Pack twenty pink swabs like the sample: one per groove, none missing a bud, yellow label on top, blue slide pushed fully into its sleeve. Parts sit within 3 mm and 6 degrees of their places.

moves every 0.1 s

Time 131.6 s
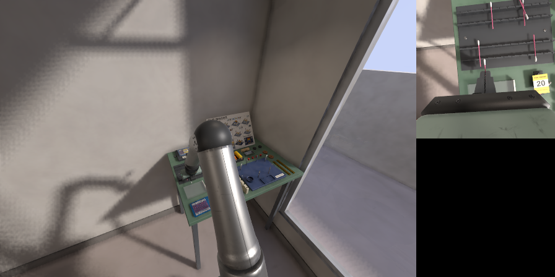C532 R473668402485592536592500540001e503546328

R533499461500499500500
R534500461499499500500
R533501461499498500500
R532501462
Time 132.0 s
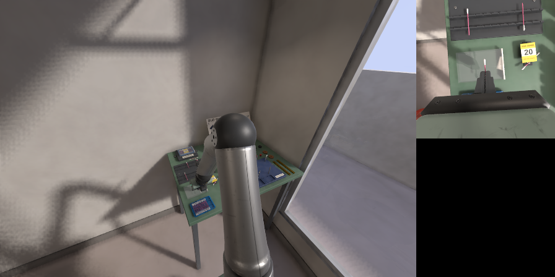C532 R488668385483592536591500542001e514538320

R530502465
R525503471499499500500
R519503478
R511502487
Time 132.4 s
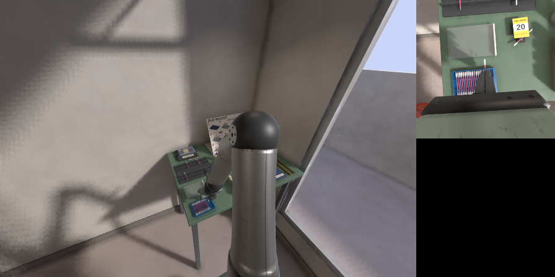C532 R498669373483592535590500543001e523535314

hold
R500501500
hold
R500500500
